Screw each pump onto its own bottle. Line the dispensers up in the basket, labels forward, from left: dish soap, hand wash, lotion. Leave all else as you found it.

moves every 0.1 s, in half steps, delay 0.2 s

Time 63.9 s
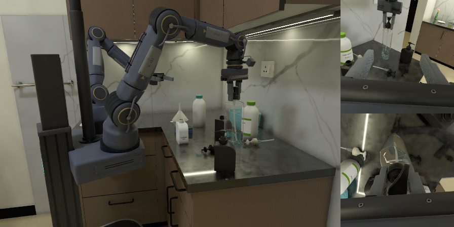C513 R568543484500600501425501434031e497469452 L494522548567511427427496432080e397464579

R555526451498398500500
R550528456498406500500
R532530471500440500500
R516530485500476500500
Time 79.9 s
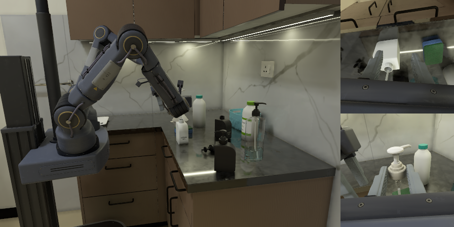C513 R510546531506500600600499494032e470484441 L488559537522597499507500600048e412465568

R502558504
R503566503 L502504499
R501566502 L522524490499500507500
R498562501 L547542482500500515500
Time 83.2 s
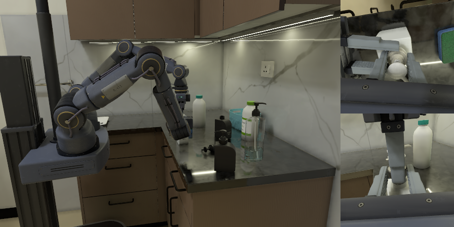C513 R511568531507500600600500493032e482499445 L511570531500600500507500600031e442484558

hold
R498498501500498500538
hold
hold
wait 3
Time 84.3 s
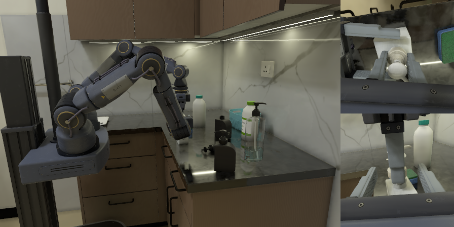C513 R511568531506500600600500494070e482499446 L511570531500600500507500600031e442484558

R498534505488486499500 L497498499500406500500
R496542506484480498500 L497498499500398500500
R496548506482478499500 L498498501500394500500
R496550506482478499500 L496498502502396499500
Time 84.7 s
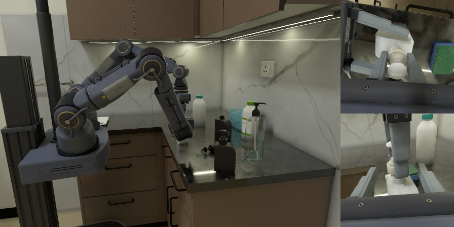C513 R511573532499505600600499501070e483502449 L511570531499600500460500592031e441483553

R496546506484480498500 L496498502502394499500
R497536503486484498500 L498498501500394500500
R497524503490490498500 L498498501500394500500
L498498501500392500500
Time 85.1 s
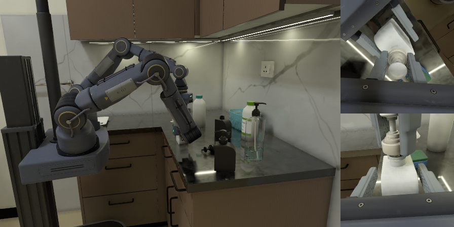C513 R511583533484517597599499517070e485506454 L511570531500600500408499540031e440482547

R498502501498498501500 L497498499502394499500
L498500501502394499500
L498500501500418500500
L498498501500458500500
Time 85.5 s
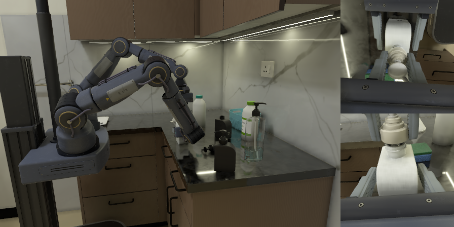C513 R511585534480520596598500521070e486507456 L511570531499600500406500466031e439481541

hold
hold
hold
R497498499499500498474
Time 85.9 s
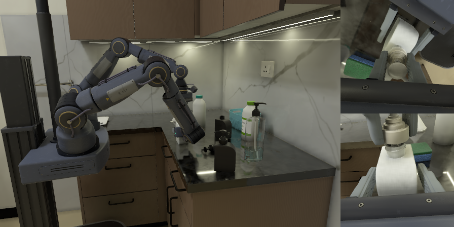C513 R510585534480520596598500521070e486507456 L511570531499600500419500441031e439481539

hold
R498498501500500500500
hold
hold
hold
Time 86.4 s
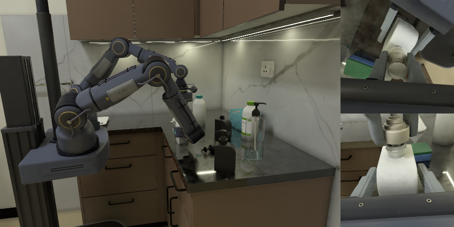C513 R511585533480521596598499521066e486507456 L511570531499600500419500441031e439481539

hold
hold
R498498501500500500494 L496504502
L496512502
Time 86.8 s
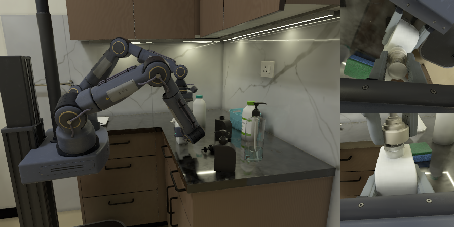C513 R511585534480521596598500521048e486507456 L511570531499600500419500441031e439481539

L498516501
L498512501
L497512499
hold
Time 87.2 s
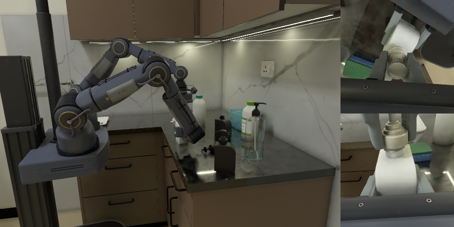C513 R511585534480521596598500520048e486507456 L511572531499600500419499441031e440482539

hold
L504508494
L508506492
L496504500499498498500
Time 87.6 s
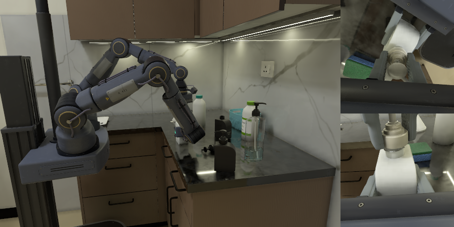C513 R511585534480521596598500520048e486507456 L511572531499600500419499441031e440482539

R495498502 L484504509
L492504501
L507504490
L500504496
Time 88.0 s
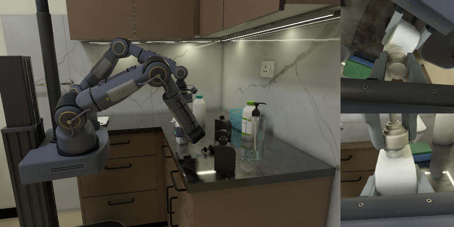C513 R510585534480521596598499521048e486507456 L510572532500600500420500440031e439481540

L487504506
L492504501
L505504491
L500504496
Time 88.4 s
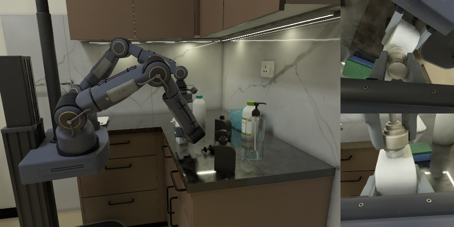C513 R510585534480521596598499521048e486507456 L510572531500600500420500440031e439481539

L487504506
L494504501
L507506490
L507508490
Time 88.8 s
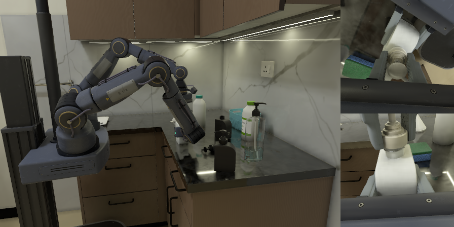C513 R510585534480521596598499521048e486507456 L510572531500600500420500440031e439481539

L497510499
L495510502
L495504502
hold
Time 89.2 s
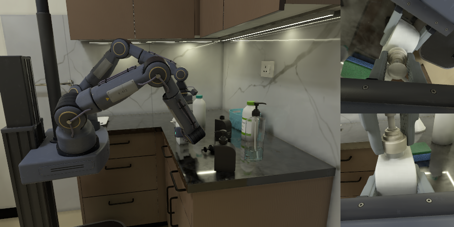C513 R511585533480521596598500520048e486507455 L511573531499600501420500440032e440482538

hold
L498504501500546500500
L498504501498590501500
L498504501498610501500
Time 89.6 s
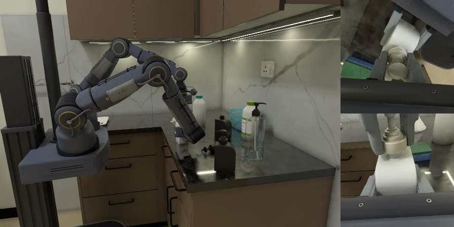C513 R511585533480521596598500520048e486507455 L511573531500600500418500443031e440482540

L496504500498610501500
L496504500498614501500
L496504500498614501500e511510541
L496504500499614503500
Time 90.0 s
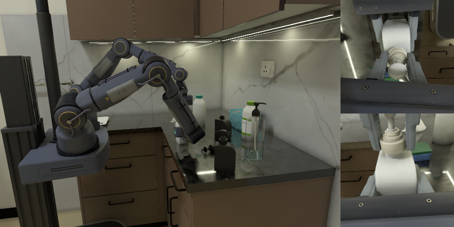C513 R511585533480521596598500520048e486507455 L511574531500600500401500515031e441482546

L496504500499616503500
L496504500499616503500
L494504501499612503500
L494504501499612503500
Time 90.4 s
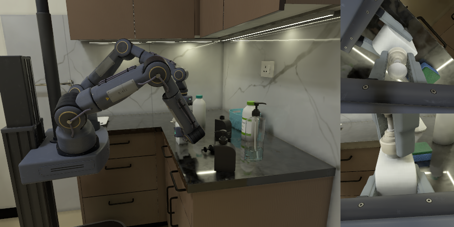C513 R510585533480521596598500521048e486507455 L511574531500600500442500582031e442484553

L494504501501614502500
L494504501501614502500
L495504502501612502500
L495504502501612502500
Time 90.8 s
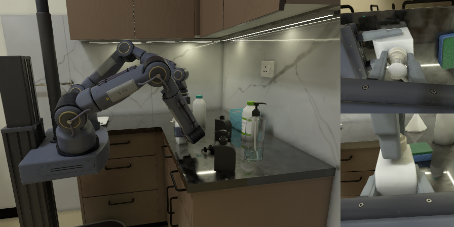C513 R510585533480521596598500521048e486507456 L511574531501600500518500598031e443486559

L495504502501614502500
L495504502501614502500
L497504503501612502500
L497504503501612502500
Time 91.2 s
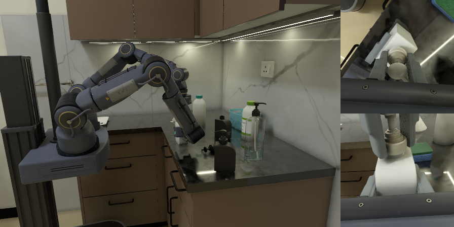C513 R510585534480521596598500521048e486507456 L511574531500600500583500556031e444488564

L497504503501614502500
L497504503500612500500e512526527
L497504503500614500500
L497504503500612500500
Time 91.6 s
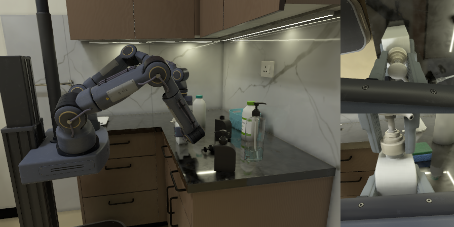C513 R510585534480521596598500520048e486507456 L511574531500600500599500490031e446491567

L499504503500612500500
L499504503500614500500
L499504503500616500500
L499504503500612500500
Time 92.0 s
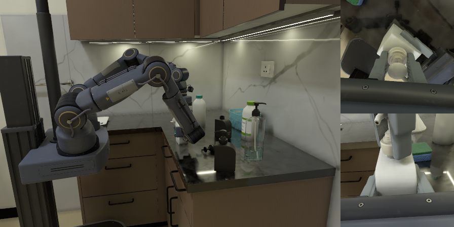C513 R511585534480521596598500520048e486507456 L510574531500600500554500416031e447496573

L499504503500606500500
L500504500500568500500
L500504500500530500500
hold
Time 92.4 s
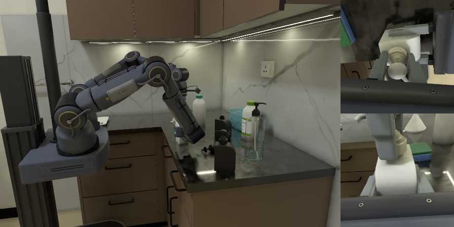C513 R511585534480521596598500520048e486507456 L510574531500600500490500401031e448498575

hold
L498498501
hold
hold
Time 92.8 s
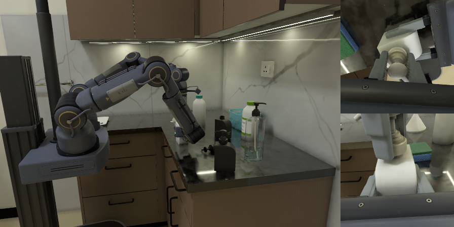C513 R511585534480521596598500520048e486507455 L510574531500600500477500403031e448499576

hold
hold
hold
hold
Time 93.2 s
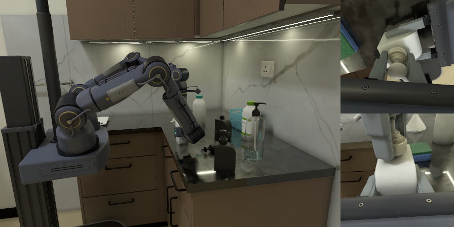C513 R511585534480521596598500520048e486507455 L510574531500600500477500403031e448499576

hold
L498498501500500500512
hold
hold
